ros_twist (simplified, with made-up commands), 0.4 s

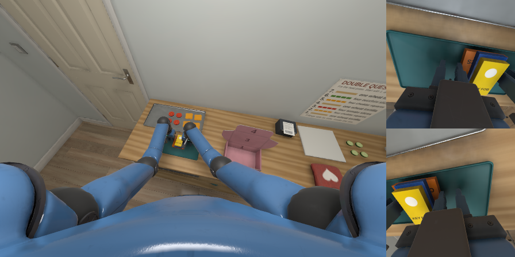R 531 33 32, 1 6 -100, -23 -97 -7, 24. L 565 168 34, -2 -6 -100, -23 -97 6, 24. Base. Head 0 57. Camera 102 0 909, 54 0 -84, 0 -100 0

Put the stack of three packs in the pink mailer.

right_twist: {linear: {x: 0.001, y: -0.001, z: 0.105}, angular: {x: 0.01, y: 0.01, z: 0.06}}
right_gripper: {position: 0.027}
left_twist: {linear: {x: -0.007, y: -0.001, z: 0.104}, angular: {x: -0.01, y: -0.01, z: 0.05}}
left_gripper: {position: 0.027}
cmd_vel: {linear: {x: 0.000, y: 0.000}, angular: {z: 0.000}}
head: {pan: 0.00, tilt: 0.00}
